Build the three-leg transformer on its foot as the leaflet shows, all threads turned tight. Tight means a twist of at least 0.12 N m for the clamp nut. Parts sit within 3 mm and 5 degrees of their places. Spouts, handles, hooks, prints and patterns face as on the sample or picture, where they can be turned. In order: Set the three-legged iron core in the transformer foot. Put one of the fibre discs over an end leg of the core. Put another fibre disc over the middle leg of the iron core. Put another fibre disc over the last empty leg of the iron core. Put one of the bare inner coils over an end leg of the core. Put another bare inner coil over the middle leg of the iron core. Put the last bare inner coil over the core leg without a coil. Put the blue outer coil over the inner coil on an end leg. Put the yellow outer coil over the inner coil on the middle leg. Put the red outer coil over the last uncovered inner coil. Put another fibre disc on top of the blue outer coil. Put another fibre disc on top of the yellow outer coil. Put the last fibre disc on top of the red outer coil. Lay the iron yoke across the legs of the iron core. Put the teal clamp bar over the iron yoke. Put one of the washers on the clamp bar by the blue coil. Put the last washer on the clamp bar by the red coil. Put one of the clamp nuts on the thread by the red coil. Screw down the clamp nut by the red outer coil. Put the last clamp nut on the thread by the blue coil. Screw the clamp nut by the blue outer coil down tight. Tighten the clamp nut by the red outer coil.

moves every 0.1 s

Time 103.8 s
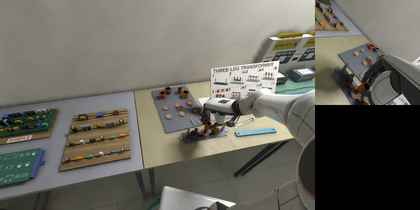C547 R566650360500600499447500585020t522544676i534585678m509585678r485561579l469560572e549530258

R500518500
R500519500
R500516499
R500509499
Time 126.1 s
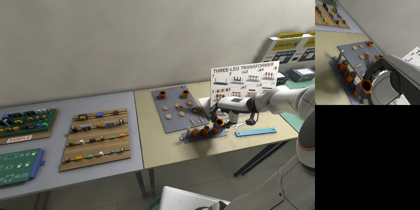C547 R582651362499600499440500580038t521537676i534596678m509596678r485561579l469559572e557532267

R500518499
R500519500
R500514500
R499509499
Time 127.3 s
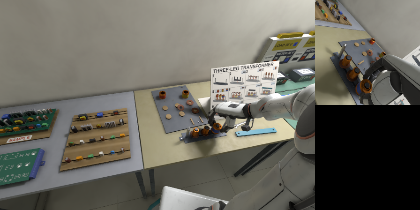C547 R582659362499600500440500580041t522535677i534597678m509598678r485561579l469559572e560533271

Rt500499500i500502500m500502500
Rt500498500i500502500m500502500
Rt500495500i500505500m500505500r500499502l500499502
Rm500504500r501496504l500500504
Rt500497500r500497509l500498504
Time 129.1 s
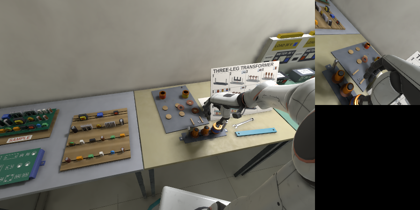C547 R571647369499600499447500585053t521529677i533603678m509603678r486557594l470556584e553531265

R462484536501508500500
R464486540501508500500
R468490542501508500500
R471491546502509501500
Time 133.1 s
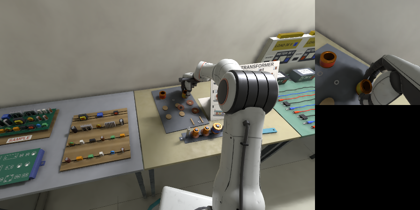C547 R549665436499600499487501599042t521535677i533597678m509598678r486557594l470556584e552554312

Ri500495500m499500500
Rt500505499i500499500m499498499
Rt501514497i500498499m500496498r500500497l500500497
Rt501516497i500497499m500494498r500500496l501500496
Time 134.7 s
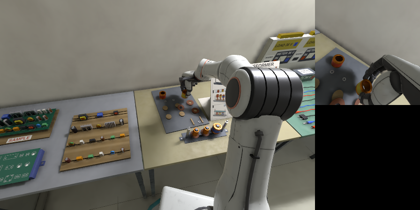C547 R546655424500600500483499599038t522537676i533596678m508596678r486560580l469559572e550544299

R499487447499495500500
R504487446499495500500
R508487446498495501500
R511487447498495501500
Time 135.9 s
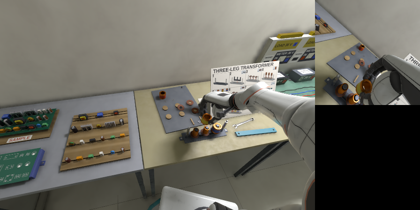C547 R564641362499600502464498593038t521537676i533596678m508596678r486561579l469559572e544530249

R508510490
R504505497
hold
hold
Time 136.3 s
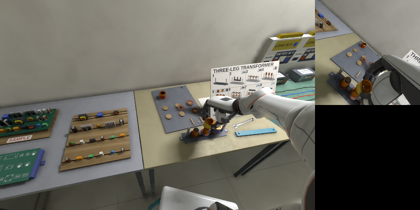C547 R567644359499600500463499593038t521537676i533596678m508596678r486561579l469559572e545530249

hold
hold
hold
R500499500
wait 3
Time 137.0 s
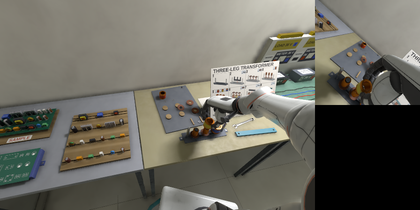C547 R566644359499600500463500593038t521537676i533596678m508596678r486561579l469559572e545530250

R501504499
R501509499
R501511499
R500510499
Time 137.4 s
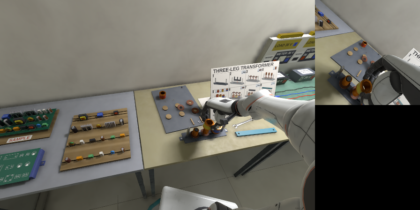C547 R567648359499600500463500593038t521537676i533596678m508596678r486561579l469559572e546530251

R500512499
R500515499
R500518499
R500519499
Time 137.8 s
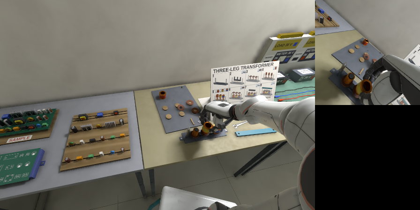C547 R567655359499600500463500593038t521537676i533596678m508596678r486561579l469559572e548530255

R500515499
R500509500
R500503500
hold
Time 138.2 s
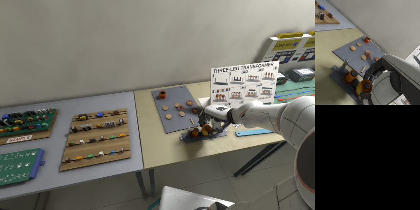C547 R567660359499600500463500593038t521537676i533596678m508596678r486561579l469559572e550530259

hold
R500500499t501512498i499494499m500493498
Rt500504499i500498499m500498499
Rt500499500i500501500m500501500
Rt500499500
Rt500498500i500502500m500502500
Rt500498500i500503500m500502500
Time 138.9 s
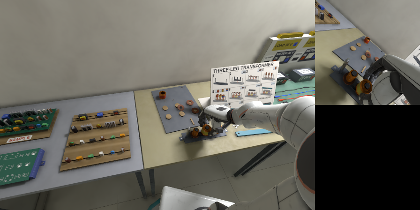C547 R567660359499600500463499593043t521534677i534598678m508598678r486561579l469559572e549530259

Rt500496500i500505500m500505500r500499502l500499502
Rr500496505
Rr500497508l501497507
R500499500r500499506l501499504
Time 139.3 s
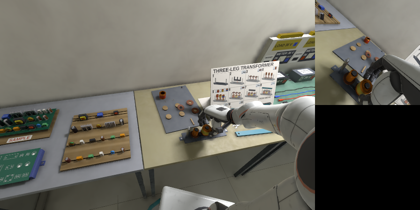C547 R567660359499600500463499593050t521531677i534602678m508603678r486557586l469557577e550530259

Rm501500500r500500504l501498507
Rr500500503l501499506
Rr500500503
Rr500500503
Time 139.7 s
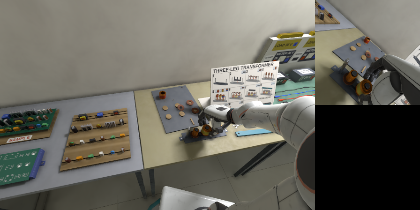C547 R567660359499600500463499593051t521531677i534602678m509603678r486557591l470556584e549530259

Rr500500503l500500501
R500498499t500499500i500501500m500501500r500500503
R499489500
R498480504
R491474515500499500500
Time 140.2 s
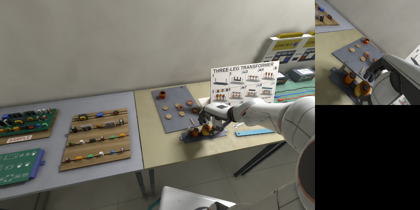C547 R566655360499600500463499593052t521530677i534603678m509603678r486557593l469556584e548530256

R482475527
R475479538499499500500
R471486542500498500500
R469491544
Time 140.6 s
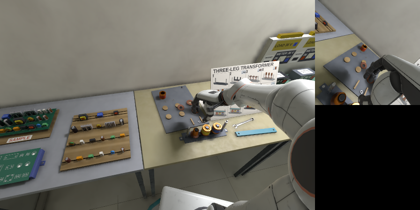C547 R556647375500600499461501592052t521530677i534603678m509604678r486557593l469556584e549530261

R468494544501498500500
R468497543
R468499543501498501500
R467500543
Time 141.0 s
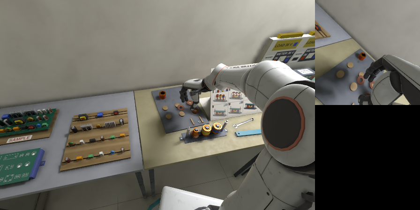C547 R542645394500600498459502591052t521530677i534603678m509604678r486557593l469556584e549533276

R467501542502499501500
R466503542502498501500
R466504541502498501500
R466506541
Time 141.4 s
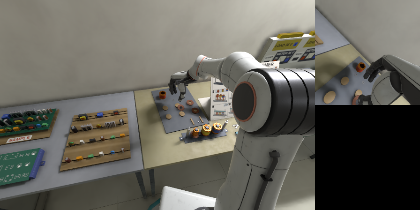C547 R528647412500600497456502590052t521530677i534603678m509604678r486557593l469556584e547539292

R466507541502499500500
R467509539502498500500
R468510537502498501500
R475510528
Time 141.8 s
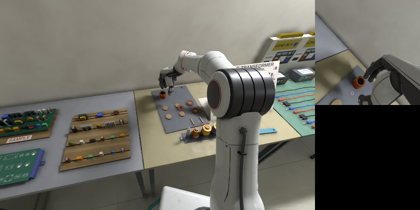C547 R513651429501600497454503589052t521530677i534603678m509604678r486557593l469556584e542549307

R484510517
R493506508
hold
hold
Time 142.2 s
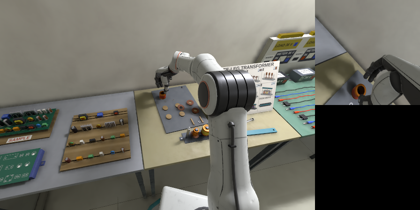C547 R508654434500600498454502589052t521530677i534603678m509604678r486557593l469556584e540553311

hold
hold
hold
hold
R502498498
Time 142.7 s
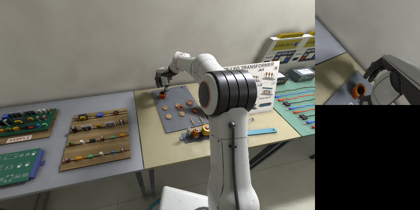C547 R509654434500600499454501589052t521530677i534603678m509604678r486557593l469556584e540553311

hold
R501498499
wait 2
R501507499
R501516499
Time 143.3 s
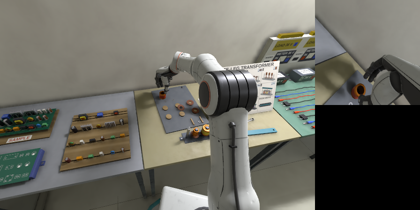C547 R509655434500600499454501589052t521530677i534603678m509604678r486557593l469556584e540553312

R501521499
R500520499
R500515499
R500510498
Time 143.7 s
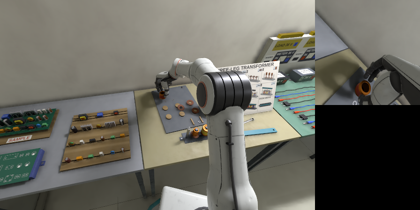C547 R509663434500600499454501589052t521530677i534603678m509604678r486557593l469556584e540556314

R501504498
R501501499
hold
hold
Rt500503500i500498500m500497500
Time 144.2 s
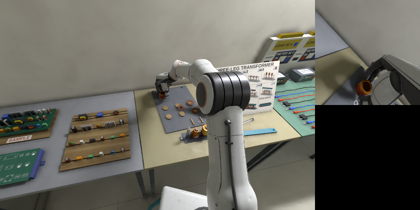C547 R509665434500600499454501589052t521530677i534603678m509604678r486557593l469556584e540556314

Rt500505500i500496500m500494500
hold
Rt500504500i500496500m500494500
Rt500499500i500496500m500494500
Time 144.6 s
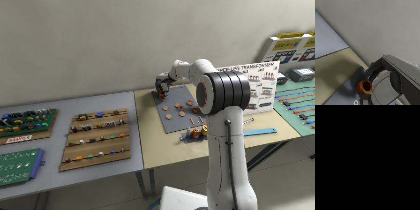C547 R509665434500600499454501589042t521535677i534598678m509597678r486557593l469556584e540556314

Ri500496500m500494500
Ri500496500m500500499
Ri500496500
Ri500496500
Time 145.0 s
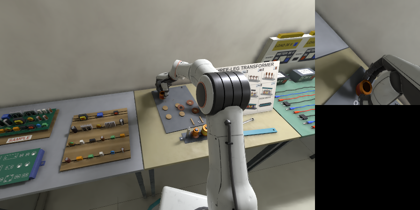C547 R509665434500600499454501589042t521532677i534594678m509596678r486557593l469556584e540556314

Rt500504500i500499500m500497500
Rt501512498i499497499m499494499r500500497l501500498
Rt502518496i499494498m499491497r500500496l501501496
Rt501516497m499493498r500500496
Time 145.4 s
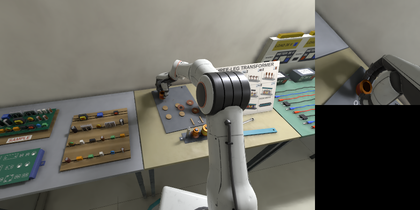C547 R509665434500600499454501589038t522535676i534594678m509593677r486557590l470556581e540556314

Rt501511498i499495499m500495499r500500496l501501496
Rr500500496l501501497
Rm500495498r500501496l501501497
Rt500511498r500501496l500501497
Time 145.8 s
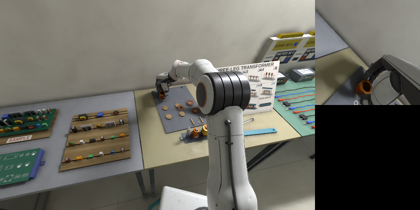C547 R509665434500600499454501589038t522534677i533594678m509593678r486558586l470558577e540556314

R501497498
R503489494r499501496l500501497
R507480488
R515475475500499500500t500513497i499494498m500494498r499501497l500501497
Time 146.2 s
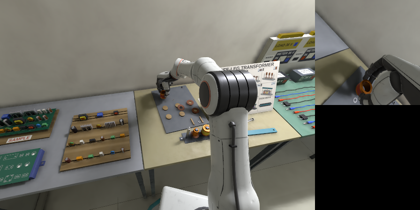C547 R511660431500600499454500589038t521535676i533595678m509594678r486559582l470559574e541553311

R522477461500498500500t500515497i499493498m500493498r500502498
R526481453t500516496i499492497m500492497r500502498
R527485451499499500500i499492498l500500499
R527488451499498500500r499501499
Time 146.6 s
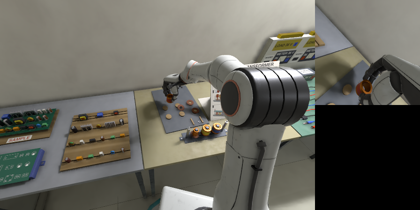C547 R522653411500600501452499588038t521535676i533594677m509593677r486560580l469559572e545541295

R527489450
R527489450498498500500
R527489450
R527489450498498500500
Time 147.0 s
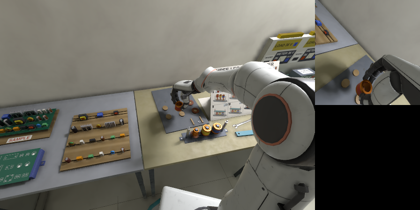C547 R533648390499600501450499587038t521535676i533594678m509593677r485561579l469559572e548533277

R527489450
R527490451498498499500
R527490450498498499500
R526490451498498500500
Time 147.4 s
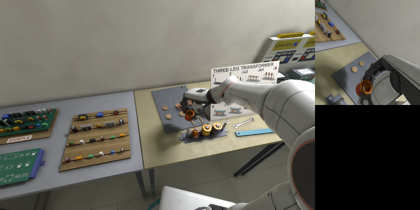C547 R544644370499600502448498586038t521535676i533594678m509593677r485561579l469559572e547530258

R525492453
R519498465
R512503478497499499500
R506504489
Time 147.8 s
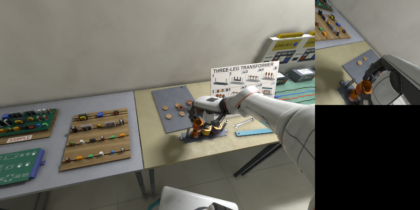C547 R551644357499600501448499585038t521535676i533594678m509593677r485561579l469559572e544530246

hold
hold
hold
hold
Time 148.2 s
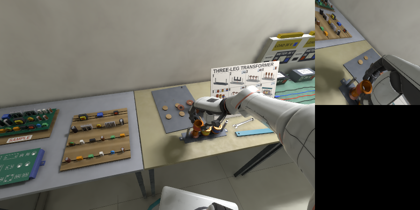C547 R552644356499600499447500585038t521535676i533594678m509593677r485561579l469559572e544530246

hold
R500499500
hold
R500499500
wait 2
R500504500
R501509500
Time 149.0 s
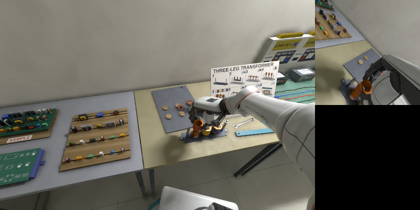C547 R552645357500600499447500585038t521535676i533594678m509593677r485561579l469559572e544530247

R501511499
R501510499
R500512499
R499515499
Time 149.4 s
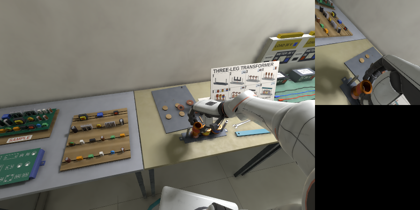C547 R552650356499600499447500585038t521535676i533594678m509593677r485561579l469559572e546530250

R500517500
R500518500
R500515499
R500509499
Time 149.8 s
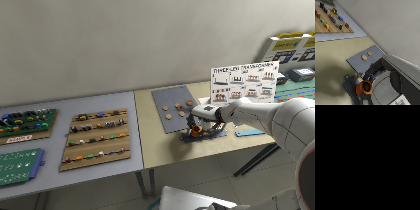C547 R551658356499600499447501585038t521535676i533594678m509593677r485561579l469559572e547530255

R500503499501500500500
hold
hold
hold
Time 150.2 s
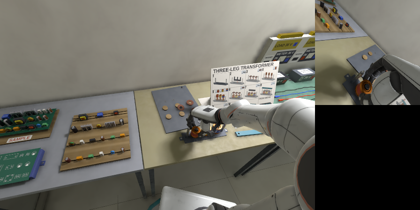C547 R551659356499600500447500585038t521535676i533594678m509593677r485561579l469559572e548530256

R501500500t500512498i499494499m500494498
Rt500504499i500498499m500498499
Rt500499500i500501500m500501500
Rt500499500
Rt500499500i500502500m500502500
R500499499t500498500i500503500m500502500
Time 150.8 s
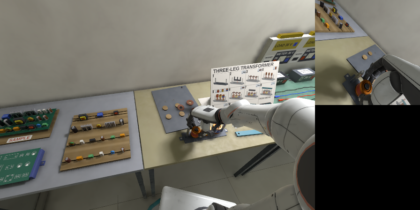C547 R551659357499600500447500585042t521532676i533596678m509596678r485561579l469559572e548530256

Rt500496500i500505500m500507500r500499502l500499502
Ri500505500r501496505
Rt500499500m500505500r500497508l501497507
Ri500502500r500499506l501499504
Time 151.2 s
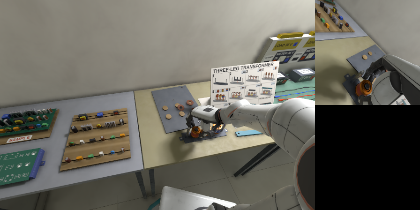C547 R551659356499600500447500585051t521529676i533602678m509602678r486557586l469557577e548530256

Rr500500504l501498508
Rr500500503l501499506
Rr500500503
Rr500500503
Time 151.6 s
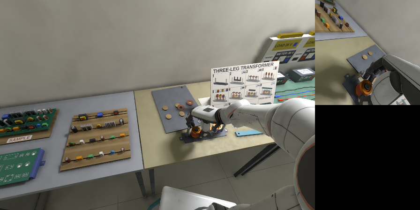C547 R551659356499600500447500585051t521530676i533602678m509602678r486557591l469556584e548530256

Rr500500503l501500501
R500498500t501499500i500501500m500501500r500500503l501500501
R500489500500504500500
R498480502500508500500
R492476509500511499500
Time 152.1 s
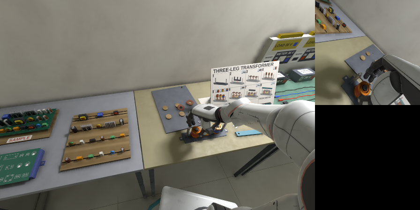C547 R551655357499600500452500588053t522529676i533603678m509603678r486557593l470556585e546530252

R486477519500514499500
R483483526500514499500
R484490528500513500500
R485493530501513500500
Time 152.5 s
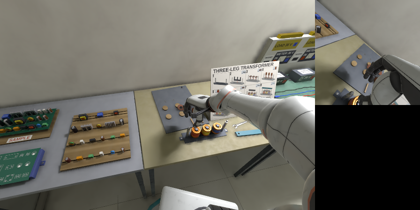C547 R545648367501600498471502596053t522529676i533603678m509603678r486557593l470556585e546530251

R487495530501513500500
R489496529501512500500
R492498529501512500500
R494499532501512500500
